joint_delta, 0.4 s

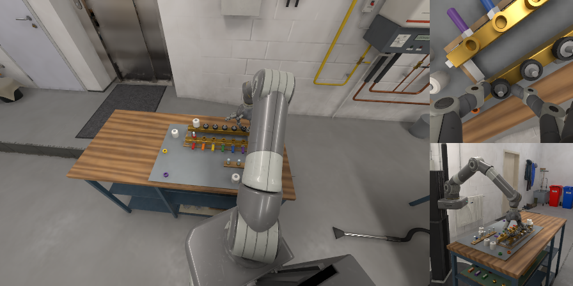R joints 35 52 7 77 -23 60 -66, 634 -331 101, 1 0 -100, 91 41 1, 32, tips 0 -30 176, 30 124 158, 0 26 178, -30 124 157. Torso joints 838. Base. Head -22 51. Camera 11 128 862, 59 -24 -77, -38 -92 0

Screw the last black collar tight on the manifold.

R448499416497585499817482t500509497i500492507m500485496r500489508 B500500500
